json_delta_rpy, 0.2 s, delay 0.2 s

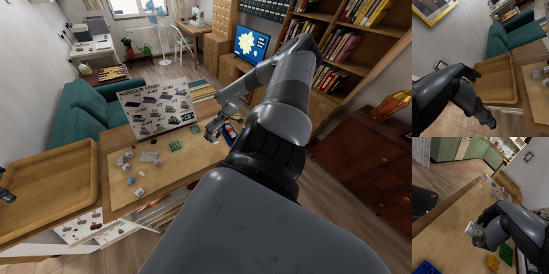R 318 -508 86, 1 0 -100, 47 88 1, 26, tips 17 24 123, 25 67 125, 6 67 124, -14 43 57. L 597 108 362, 0 0 -100, -100 0 0, 96, tips 17 13 122, 29 -106 123, 6 -107 125, -18 -107 121. Base. Head -58 51. Camera 91 -65 707, 34 -53 -78, -85 -53 0

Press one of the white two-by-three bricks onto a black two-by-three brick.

{"right": {"position": {"x": -10.3, "y": -7.6, "z": 1.5}, "rotation": {"roll": 0.1, "pitch": 0.0, "yaw": -0.7}, "grip": 0.12}}
